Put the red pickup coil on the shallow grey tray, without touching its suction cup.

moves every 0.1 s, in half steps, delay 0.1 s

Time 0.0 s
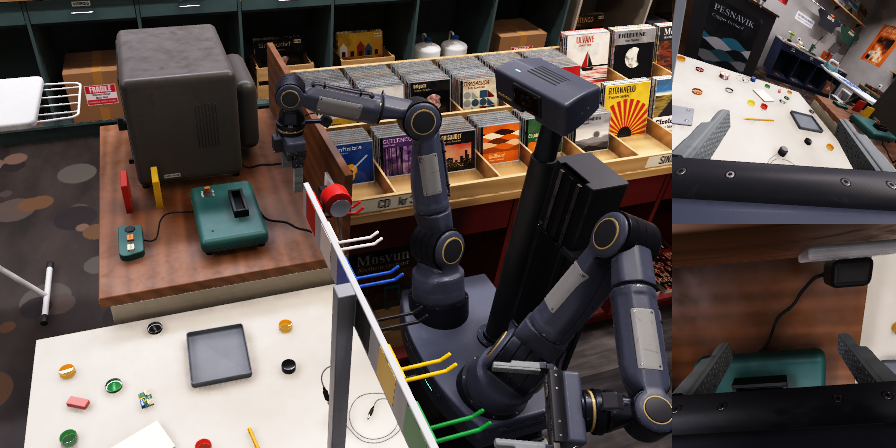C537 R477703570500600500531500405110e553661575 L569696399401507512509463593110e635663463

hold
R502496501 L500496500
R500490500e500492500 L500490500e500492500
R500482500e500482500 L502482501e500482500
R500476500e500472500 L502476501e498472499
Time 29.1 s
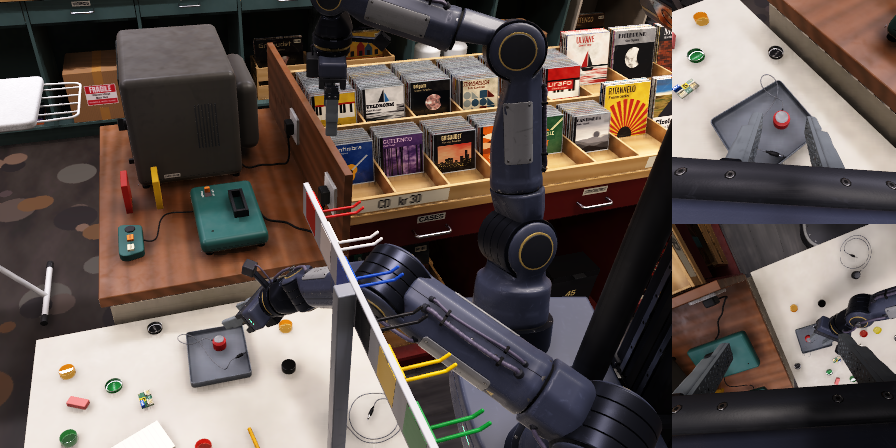C537 R500628506500600500505500400110e575586490 L451730476433567532543500590044e523641406

hold
hold
hold
hold
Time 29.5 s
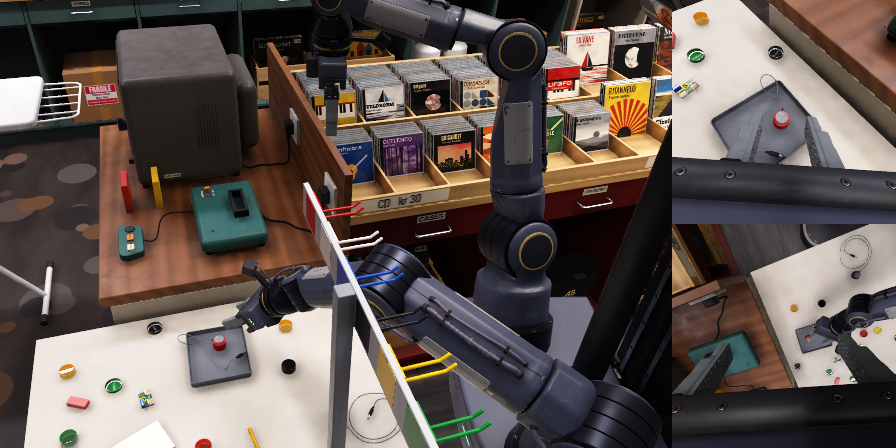C537 R500628506500600500505500400110e575586490 L451730476433567532543500590044e523641406

hold
hold
hold
hold
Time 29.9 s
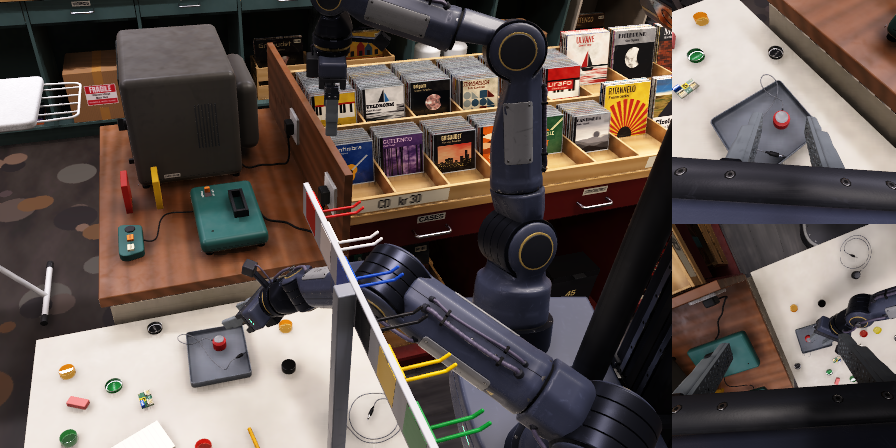C537 R500628506500600500505500400110e575586490 L451730476433567532543500590044e523641406

done
